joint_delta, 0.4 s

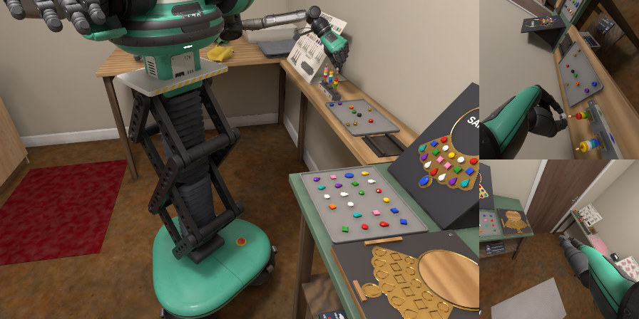R joints 66 111 -33 127 103 -75 25, 342 -377 1263, 0 0 -100, 100 0 0, 30, tips 55 104 74, 27 143 97, 5 153 102, -18 145 97, -40 123 85. L joints -48 24 69 103 84 -63 -84, 157 649 938, 15 40 -90, -93 38 1, 3, tips 15 -34 125, 15 -60 126, 7 -44 69, -9 -41 62, -21 -40 56. Torso joints 353. Base. Camera 799 -507 1334, -62 57 -55, 70 72 -4

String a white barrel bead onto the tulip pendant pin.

R500499501500500499501499i500500500m500500499r500500500l500500500 L509490487491499512482497t500494498i501506498m500500501r500501501l500500500 B500500500
